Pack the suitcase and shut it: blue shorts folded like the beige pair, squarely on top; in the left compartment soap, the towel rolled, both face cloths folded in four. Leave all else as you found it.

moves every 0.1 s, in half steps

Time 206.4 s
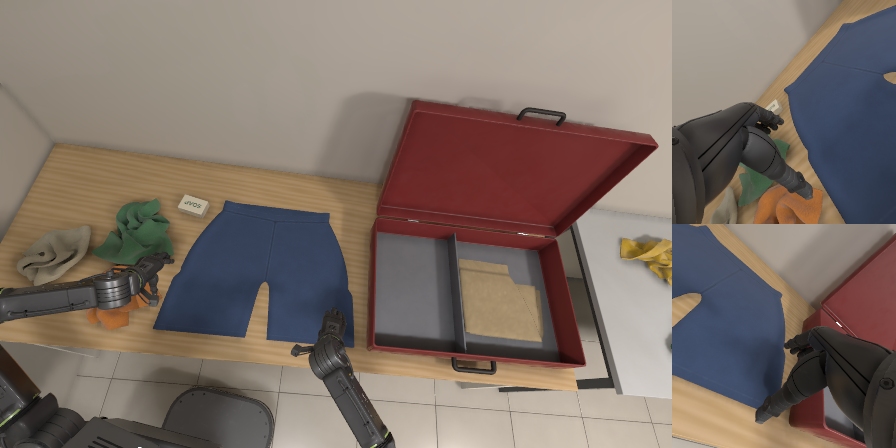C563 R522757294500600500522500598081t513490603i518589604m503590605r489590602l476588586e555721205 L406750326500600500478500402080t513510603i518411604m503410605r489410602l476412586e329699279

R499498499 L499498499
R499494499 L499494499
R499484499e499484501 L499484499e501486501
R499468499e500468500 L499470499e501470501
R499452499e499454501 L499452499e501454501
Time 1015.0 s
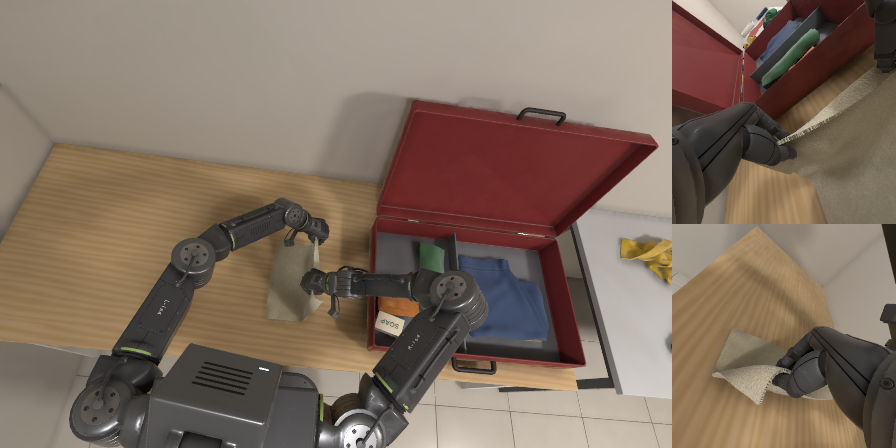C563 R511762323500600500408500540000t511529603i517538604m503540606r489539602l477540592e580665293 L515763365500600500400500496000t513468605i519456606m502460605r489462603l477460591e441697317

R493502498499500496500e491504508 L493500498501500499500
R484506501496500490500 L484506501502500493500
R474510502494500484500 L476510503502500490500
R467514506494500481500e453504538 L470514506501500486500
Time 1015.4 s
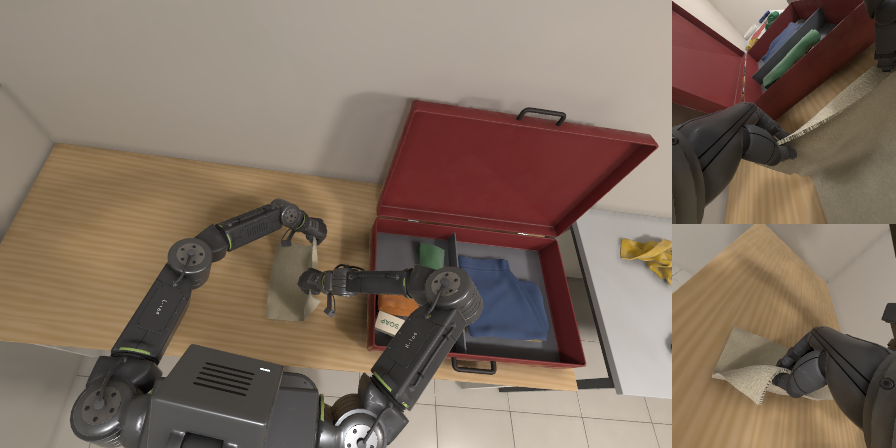C563 R509763323505600498408506540000t511529603i517538604m503540606r489539602l477540592e578665295 L513764365503600500400503496000t513468605i519456606m502460605r489462603l477460591e438698317

R463518504492500480500e449510539 L467518506501500486500
R462522503492500480500e450520538 L466520504501500486500
R460524504491500478500e452526536 L465522503501500486500
R459526503491500478500e449534536 L463524504501500486500
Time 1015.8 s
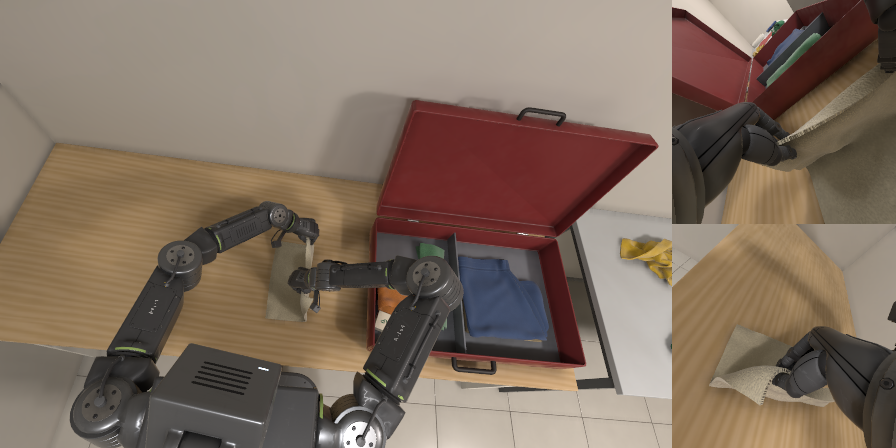C563 R503766325517598493410518539000t511530603i517538604m503540606r489539602l477540592e570668301 L508768367511599501401511496000t513468605i519456606m502460605r489462603l477460591e432702317

R457528504491500478500e448540535 L462526503501500486500
R456530502492500480500e448544532 L462528503501500486500
R459530503492500480500e454550526 L463528501501500486500
R463530501494500481500e458554522 L466528501501500486500
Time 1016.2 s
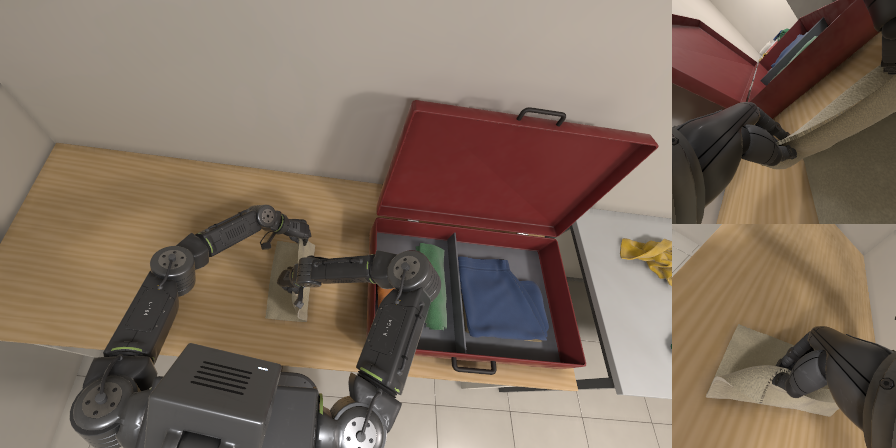C563 R497771325528595488413531538000t511530603i517538604m503540606r489539602l477540592e562674307 L502772368519598501402519496000t513468605i519456606m502460605r489462603l477460591e428707315

R467530500494500484500e463556515 L467528500500500489500
R467530500495500486500e466556513 L472528499500500489500
R469530499496502487500e463548513 L472528499502500490500
R470530500496500487500e457540512 L472528499502500490500
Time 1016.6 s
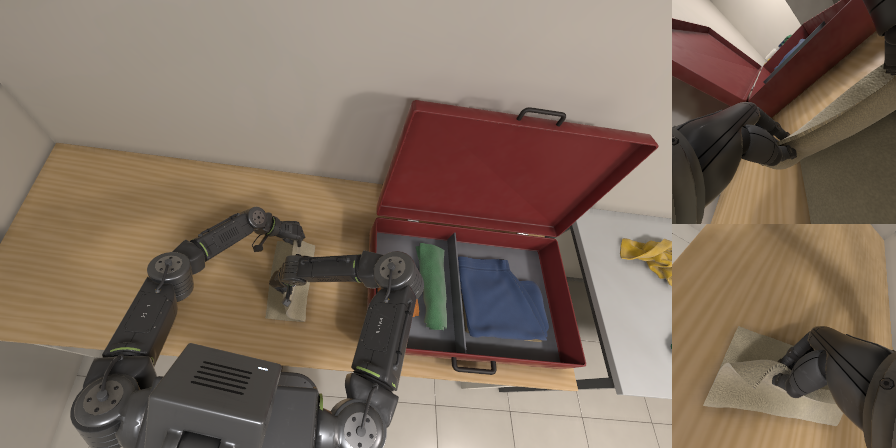C563 R492776326536592484416539537000t511530603i517538604m503540606r489539602l477540592e556683309 L498777368526597501403526496000t513467605i519456606m502460605r489462603l477460591e425712313

R470530500495500486500 L472528499500500492500
R470530500495500486500 L475526499500500492500
R473530500495500488500 L476526498500500492500
R477528499 L479524498
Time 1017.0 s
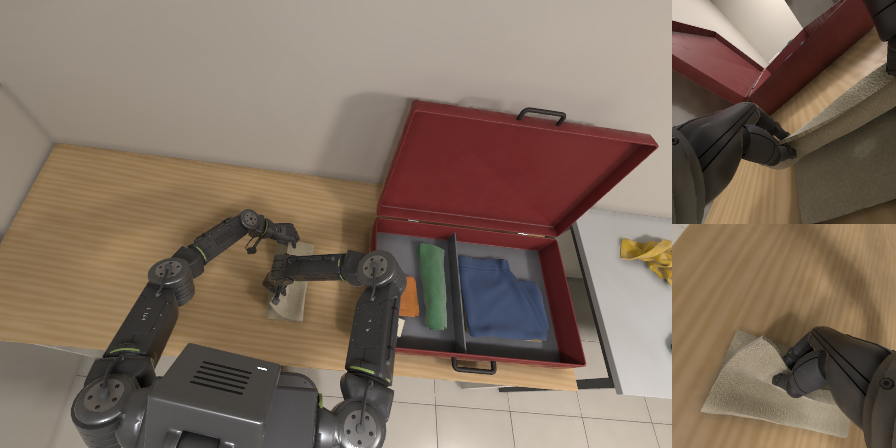C563 R488781326543589481419547535000t511530603i517538604m503540606r489539602l477540592e548688311 L494782368530595501405530496000t513467605i519456606m502460605r489462603l477460591e425716311

R483526499e479534501 L482524498
R485526498e489538497 L485522498
R487526498e495542494 L487524498
R486526499e492542494 L487522498
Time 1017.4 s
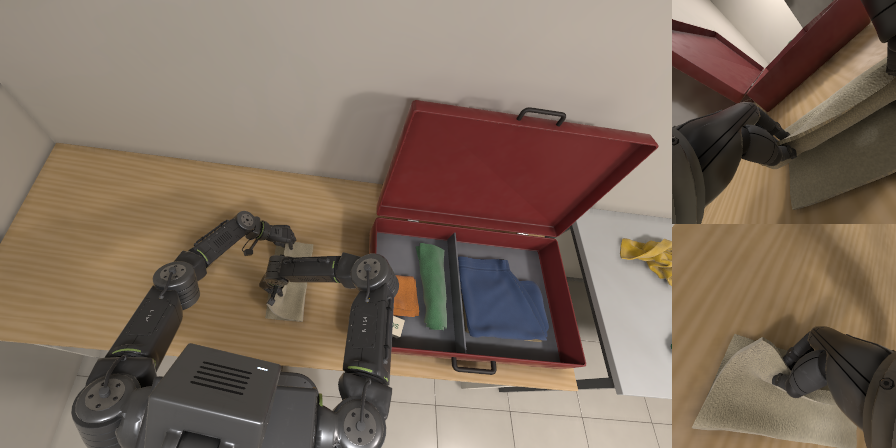C563 R485786326543588481419547535000t511530603i517538604m503540606r489539602l477540592e545693311 L492786369531595501405531496000t513467605i519456606m502460605r489462603l477460591e428719310

R487522498e496534493 L489518497
hold
hold
hold
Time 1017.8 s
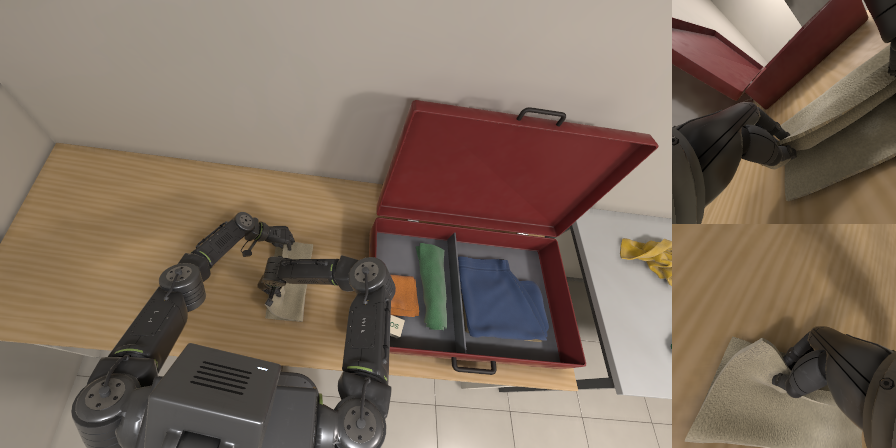C563 R484788326543588481419547535000t511530603i517538604m503540606r489539602l477540592e544697310 L491788369531595501405531496000t513467605i519456606m502460605r489462603l477460591e431719309

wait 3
R503500497 L500496494
hold
L499496493
hold
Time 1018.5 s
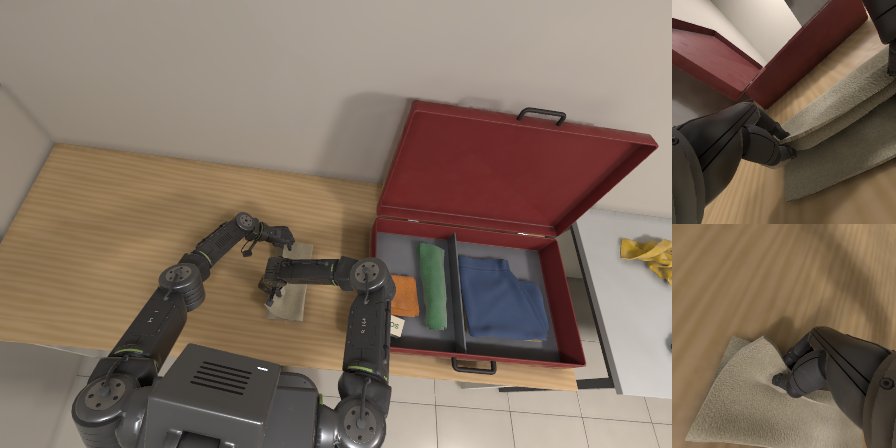C563 R484788326543588481419547535000t511530603i517538604m503540606r489539602l477540592e544697310 L491788369531595501405531496000t513467605i519456606m502460605r489462603l477460591e431719309

hold
L500496494
hold
R501498499 L502494496
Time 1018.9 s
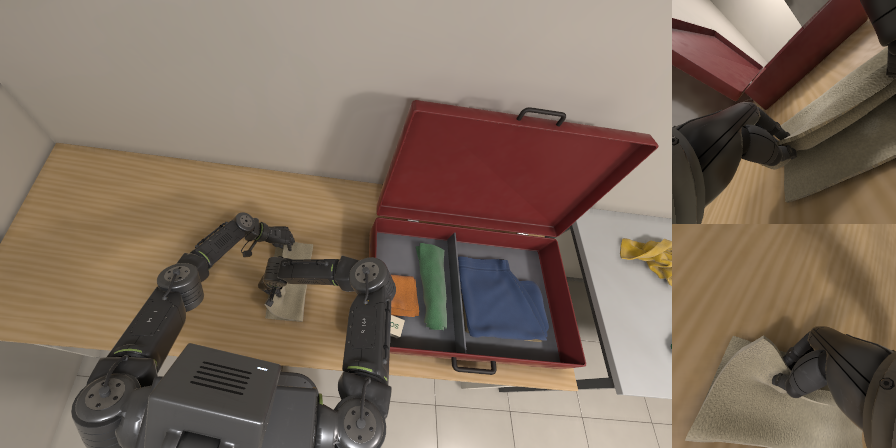C563 R484788326543588481419547535000t511530603i517538604m503540606r489538602l477540592e545697310 L491788369531595501405531496000t513467605i519456606m502460605r489462603l477460591e430719309

R506488497503500503500 L504486496500500503500
R513478496504500507500 L510474496500500506500
R519468497504500510500 L514466495501500507500
R523464495505502512500 L519460494500500508500
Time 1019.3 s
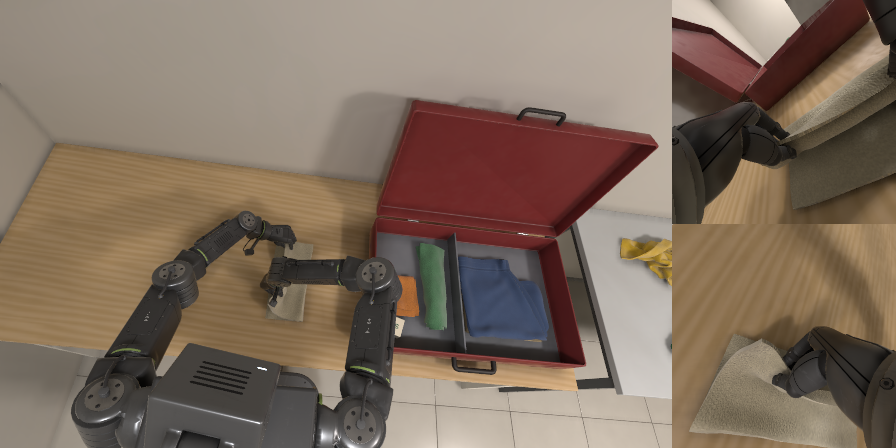C563 R486785326540590483417543536000t511530603i517538604m503540606r489538602l477540592e548696310 L492784369528596501404528496000t513467605i519456606m502460605r489462603l477460591e427718310

R526464495505502512500 L519460494500500508500
R527464494505500512500 L521458494500500508500
R531462496505500514500 L526460495500500511500
R536462494506500516500 L531458496500500511500
